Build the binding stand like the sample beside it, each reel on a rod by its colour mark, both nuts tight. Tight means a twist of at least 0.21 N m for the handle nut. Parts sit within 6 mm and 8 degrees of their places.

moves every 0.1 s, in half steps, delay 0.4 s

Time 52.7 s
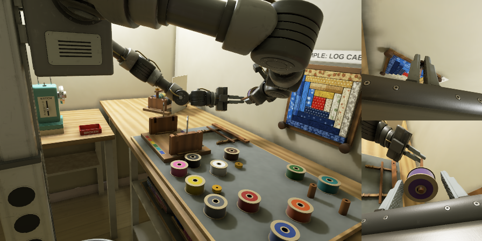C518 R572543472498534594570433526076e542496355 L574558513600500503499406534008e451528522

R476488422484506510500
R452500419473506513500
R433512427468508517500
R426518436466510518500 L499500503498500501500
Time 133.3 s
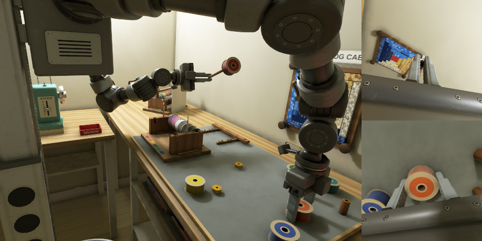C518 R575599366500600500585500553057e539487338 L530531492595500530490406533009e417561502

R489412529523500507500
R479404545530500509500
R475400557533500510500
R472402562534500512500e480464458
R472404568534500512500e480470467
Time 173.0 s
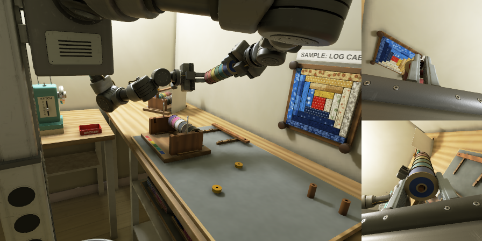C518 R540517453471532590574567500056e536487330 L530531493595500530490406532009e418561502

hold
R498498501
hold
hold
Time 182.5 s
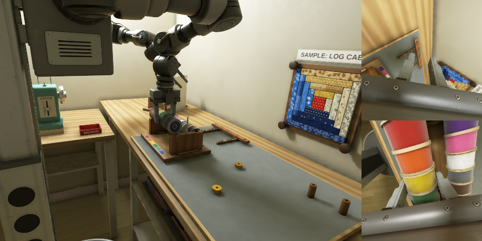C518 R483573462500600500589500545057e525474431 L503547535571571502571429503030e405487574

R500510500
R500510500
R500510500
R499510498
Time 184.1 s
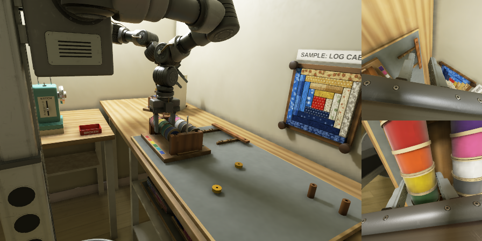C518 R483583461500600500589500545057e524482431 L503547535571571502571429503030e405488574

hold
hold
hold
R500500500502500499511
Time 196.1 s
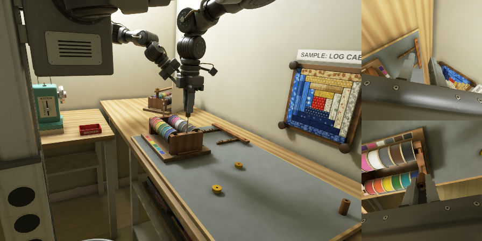C518 R505557443500600500547500412016e540463401 L503547535571571502571429503030e405488574

R500512500
R498510501
hold
hold
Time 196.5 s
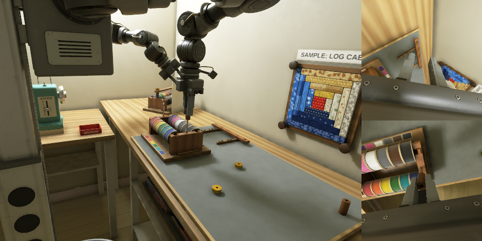C518 R505559442500600500547500412016e541464401 L503547535571571502571429503030e405488574

hold
hold
R500528500
R500554500
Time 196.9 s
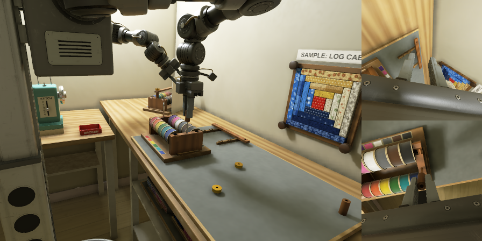C518 R505561443500600500547500412016e541466402 L503547535571571502571429503030e405488574

R499560498e502542506
R500546500
R500526500
hold
hold
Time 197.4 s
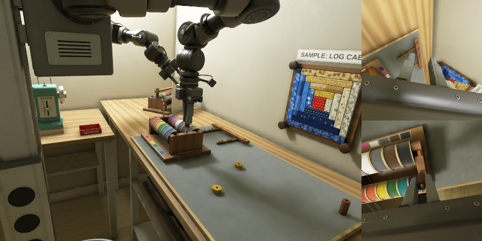C518 R505568443500600500547500412016e541470402 L502546535571571502571429503030e405488574

hold
hold
hold
R500500500500500500520
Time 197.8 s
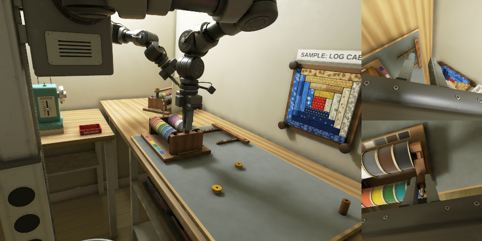C518 R505572443500600500547500412016e541475403 L502546535571571502571429503030e405488574

hold
hold
hold
hold
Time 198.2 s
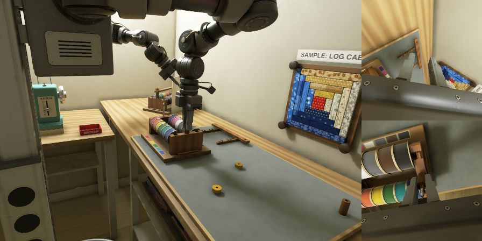C518 R505572443500600500547500412016e541475403 L503547535571571502571429503030e405488574

hold
hold
hold
R508470499
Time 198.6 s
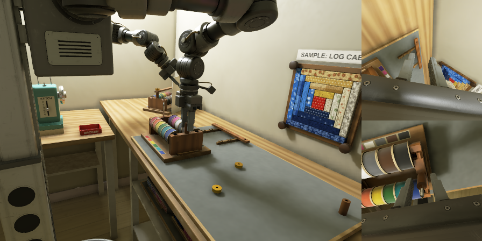C518 R505572443500600500547500412036e541475403 L503547535571571502571429503030e405488574

R523444499501500497500
R558444495503500497500
R590466491504498494500
R613482483504498494500
R617492477504498492500
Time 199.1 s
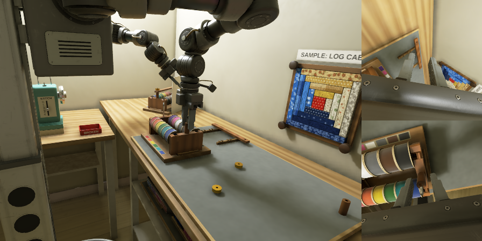C518 R506569443501600500547500412036e541473402 L503547535571571502571429504030e405488574

R614500470504498492500e511494431
R613504466506498492500e506496437
R609506459506498492500
R607510453506498492500
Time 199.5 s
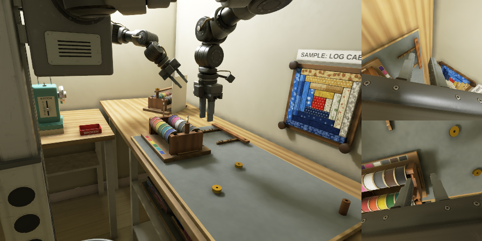C518 R524562440504600503548501412036e543466391 L502546535571571502571429503030e405488574

R604512446504498492500
R602514440504500492500
R597514438504498492500
R593516433505498490500
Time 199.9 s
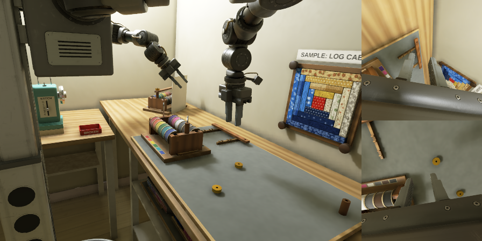C518 R547563433509599506549501413036e545466377 L502547535571571502571429504030e405488574

R587520426505498490500e494510445
R585522421504498492500
R580522418504498492500
R574524414504498492500
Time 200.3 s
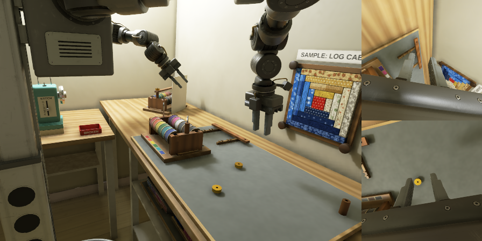C518 R568566421514599509550501414036e545468364 L503547535571571502571429503030e405488574

R569526411506498492500e487532441
R566526408505498490500e485534442
R558530404503500491500
R554532404504500492500
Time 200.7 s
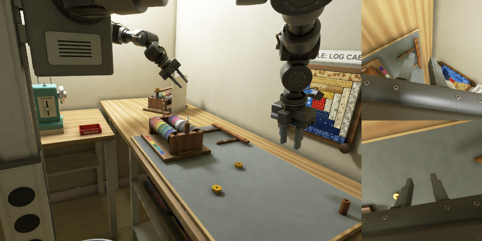C518 R587571403519597513552501414036e544472350 L503547535571571502571429503030e405488574

R546538404504498492500
R538542411504498492500
R524542435502498493500
R513536458503500495500
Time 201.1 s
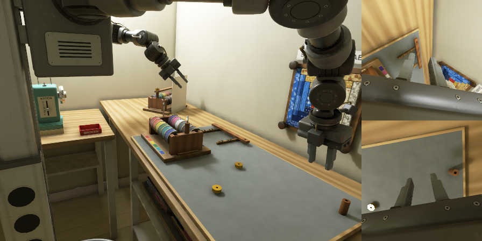C518 R598576386524596515552500415036e541477342 L503546535571571502571429503030e405488574

R504522482
hold
hold
hold
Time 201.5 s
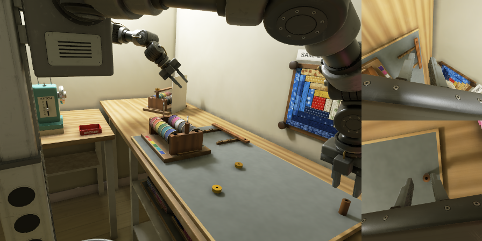C518 R605586370528594518554500416036e538485336 L503546535571571502571429503030e405488574

hold
R501520502
R501540502
R501546502
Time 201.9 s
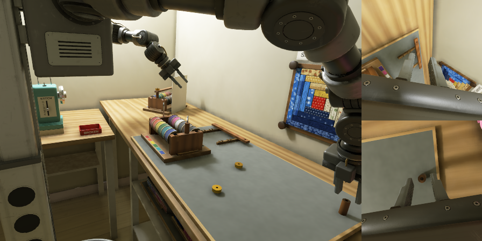C518 R606586369529594518553500415036e538485335 L503547535571571502571429503030e405488574

R500536500500500500464
R498520501
R497508499
R500500500
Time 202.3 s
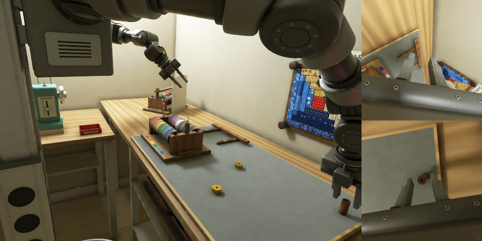C518 R606592369529594518553500415036e539488337 L502546535571571502571429503030e405488574

hold
hold
hold
hold
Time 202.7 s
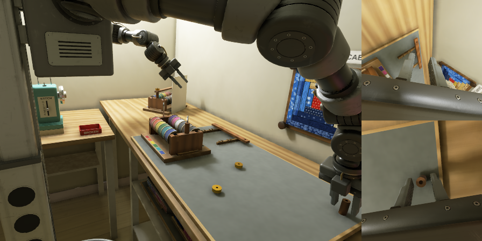C518 R606595369529594518553500415026e539491339 L503546535571571502571429503030e405488574

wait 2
R491472510500496500500
R476444523498492501500
R454432545498488501500
R433440563499484503500e494452475
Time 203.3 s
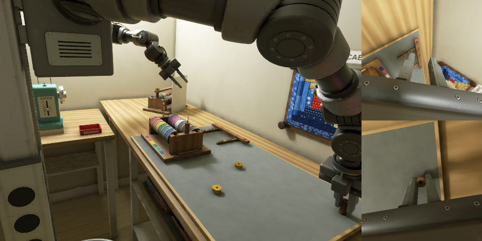C518 R606595369529594518553500415017e539491339 L503546535571571502571429503030e405488574

R422448577499482503500e497458486
R419454580499482503500e501464496
R417460581499482503500e503470503
R416460581499482503500
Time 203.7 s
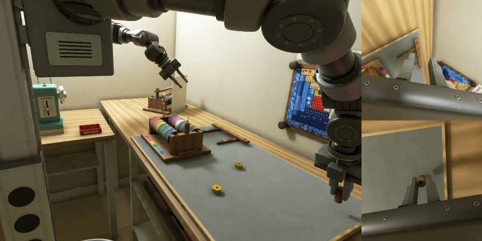C518 R599585376528594519559499419017e538482333 L503546535571571502571429503030e405488574

R416462581499480503500
R416464583499480503500
R416466583499482503500
R418468582499482503500
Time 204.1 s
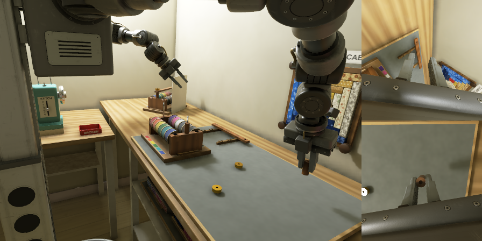C518 R583576391524595522568499427017e538476333 L503547535571571502571429503030e405488574

R416468583501482502500e519478557
R416468583501482502500e518474566
R416468581500482500500
R415470579498482501500
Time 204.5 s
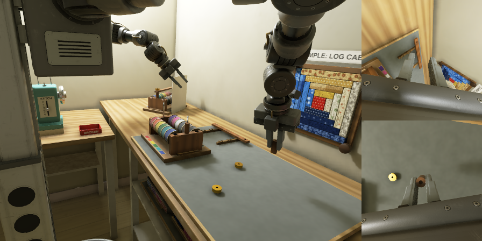C518 R568569406521595523576499435017e540473338 L503546535571571502571429503030e405488574

R416468583501482502500
R414474584501480502500
R416474583501482502500e506476599
R414474584500482500500e500472608
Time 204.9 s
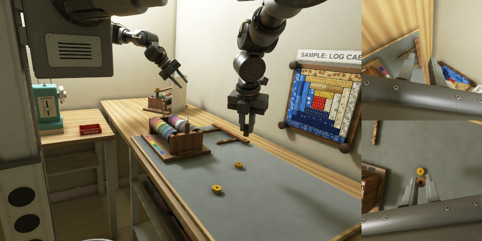C518 R550563423517595526584500446017e543469350 L502547535571571502571429504030e405488574

R414474584502482499500e493474610
R412478584502480499500e486480608
R414476584503480501500e478480609
R414478584501482502500
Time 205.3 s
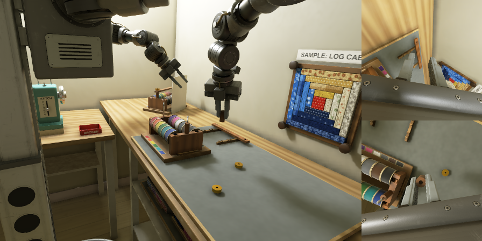C518 R531556442513595528591500458017e545463375 L503546535571571502571429503030e405487574

R414478584502482499500
R414482584502482499500
R414484584502482499500
R412486584503482501500e448488596
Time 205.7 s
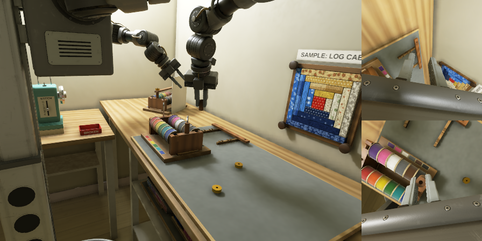C518 R515552457509595530595500470017e542460392 L503547535571571502571429503030e405488574

R414492582504482499500
R421500577504482499500
R438512559502486499500
R460518539503490501500
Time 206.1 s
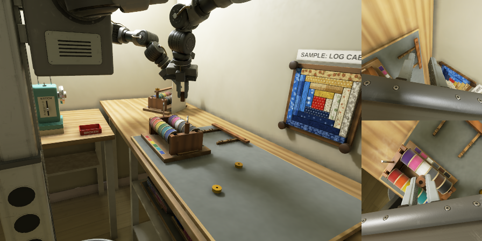C518 R498549474506595532598500482017e534457414 L503547535571571502571429503030e405487574

R482514517
hold
hold
hold
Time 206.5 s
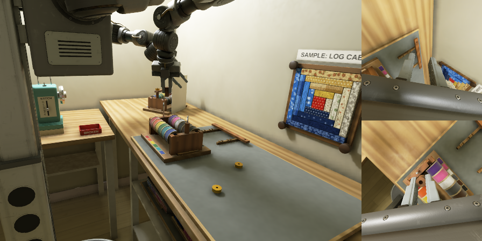C518 R481549490502594533600500494017e522459432 L502546535571571502571429504030e405488574

R500500500
R501504502
R503508501
R502510499
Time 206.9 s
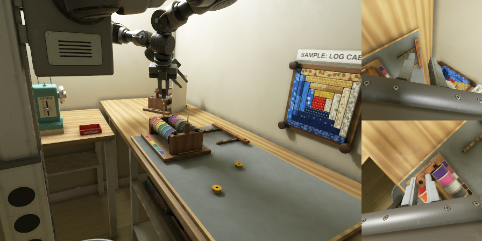C518 R480550491501594534600500496017e522459432 L503546535571571502571429503030e405488574

R500510500
R500510500
R500510500
R499510498
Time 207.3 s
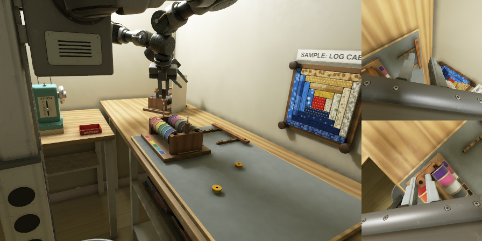C518 R480551491501594534600500496017e522461433 L503547535571571502571429504030e405488574

R499512498
R499512498
R500512500
R500510500
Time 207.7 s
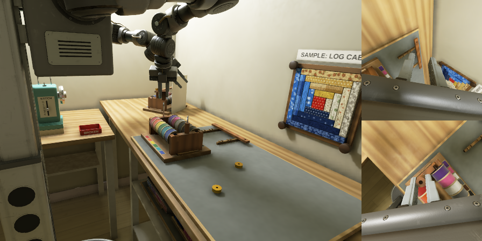C518 R480553491501594534600500496017e522462433 L502547535571571502571429503030e405488574

R500510500
R500510500
R500512500
R500512500
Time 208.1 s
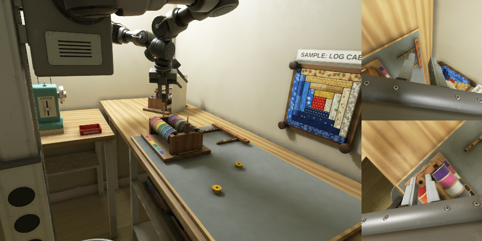C518 R480556491501594534600500496017e522464433 L503547535571571502571429503030e405488574

R500510500
R500510500
R499510498
R499508498
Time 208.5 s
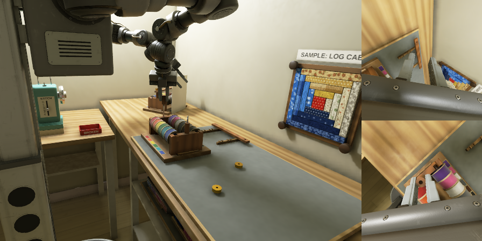C518 R480558491501594534600500496017e522466433 L503547535571571502571429503030e405488574

R500500500
hold
hold
hold
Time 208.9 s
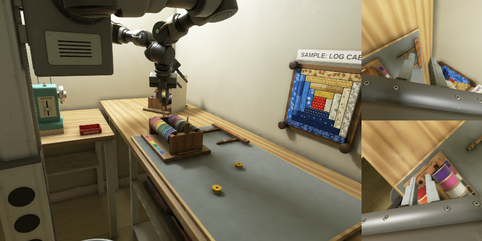C518 R480560491501594535600500496017e522468434 L503546535571571502571429503030e405488574

hold
hold
R499500498
hold
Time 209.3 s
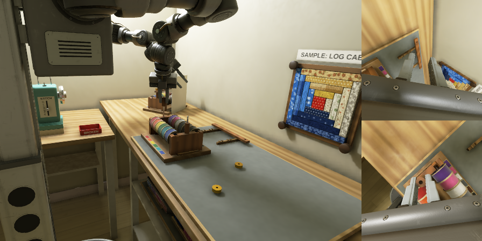C518 R480560491501594534600500496017e522468434 L503547535571571502571429504030e405488574

R499502496
hold
R501502497
R500502500
R500502500
R500502500
hold
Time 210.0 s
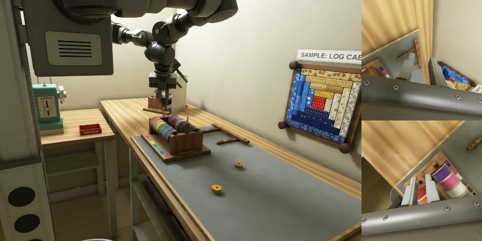C518 R480560491501594535600500496017e522468434 L503547535571571502571429503030e405488574

hold
hold
R499528498
R499556498
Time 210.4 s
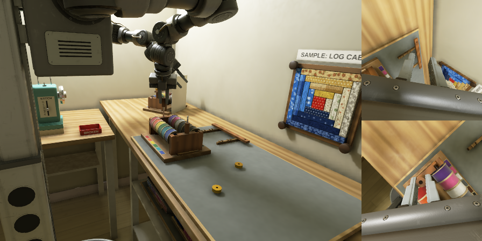C518 R480560491501594534600500496017e522468434 L503547535571571502571429503030e405488574

R500562500
R500546500
R500524500
hold
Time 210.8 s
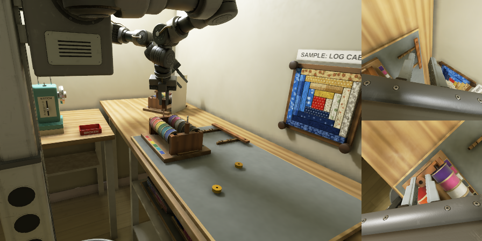C518 R480564491501594534600500496017e522470434 L502546535571571502571429503030e405488574

hold
hold
hold
R500500500500500500519
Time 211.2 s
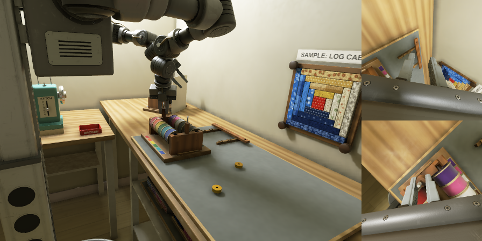C518 R480572491501594534600500496017e522478434 L503547535571571502571429503030e405488574

hold
hold
hold
hold
hold
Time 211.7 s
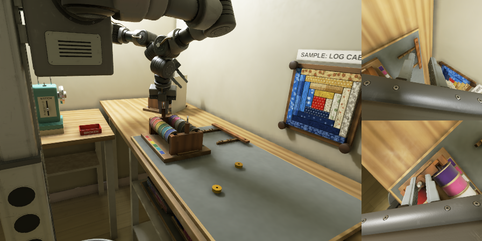C518 R480572491501594534600500496025e522478434 L503547535571571502571429503030e405488574

hold
R499468498 L489486487
R497434497 L475476470
R487408487 L463474453
R473410475e492422501 L457484447
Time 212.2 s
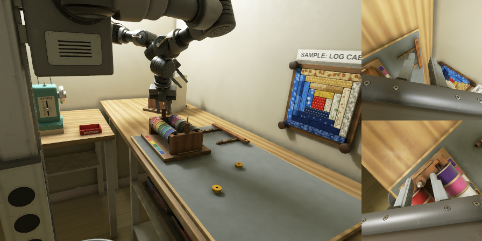C518 R480572491501594534600500496036e522478434 L503547535571571502571429503030e405488574

R457462462e485460511 L464496457
R449522454 L478506472
R457554462 L490510489
R476548479
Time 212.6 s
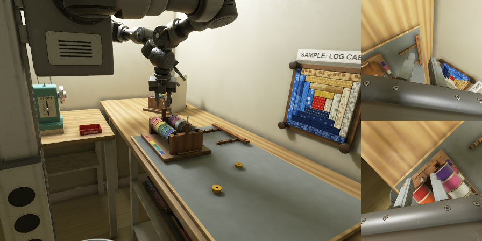C518 R479561490501594534600500496036e523469434 L498543530571571502571429504030e405485574

R490528489
R496510495
L499498498
hold
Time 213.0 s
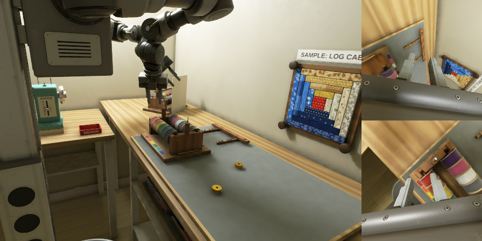C518 R469562482501594534600500496036e519470437 L493543523571571502570429503030e407485573

hold
hold
hold
R500500500
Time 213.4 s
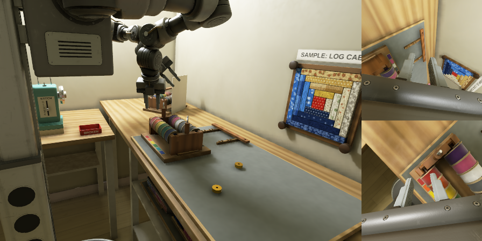C518 R468564481501594534600500496036e519471438 L493543523571571502571429503030e407485573

hold
hold
R502500499 B500500504
B500500515
R500500500 B500500531
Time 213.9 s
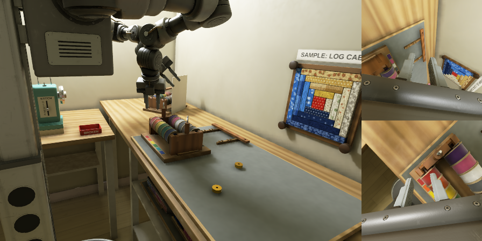C518 R469564481501594534600500496036e519471438 L493543523571571502571429503030e407485573

L496500501 B500500547
R495500504 L495500504 B500500560
L495500504 B500500568
B500500571
B500500570
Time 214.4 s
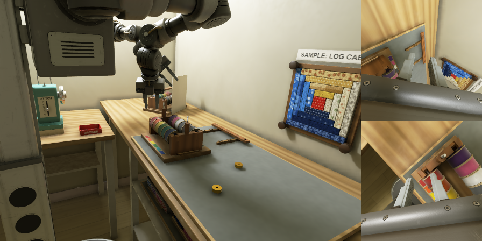C518 R465564485499594535600501502036e517471447 L487543528570571506570429508030e394485573

R499498498 B500500564
B500500555
B500500542
R504500499 B500500527
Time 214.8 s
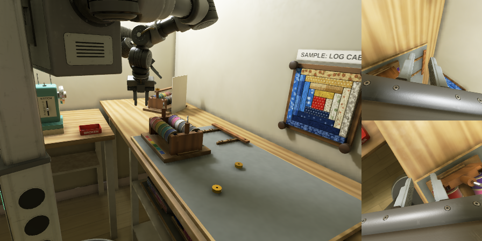C518 R450564496492594533598500521036e509471470 L462544544568571520567429522030e363485569

B500500511
R506500498 L508500497
hold
hold
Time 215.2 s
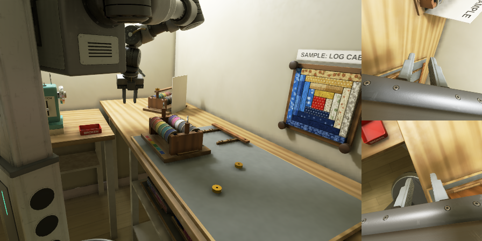C518 R438564502488594532594500535036e502471482 L444543551565571529564429531030e346485563

hold
R502496499500500500506
R523482499497500499500
R550470498495498497500
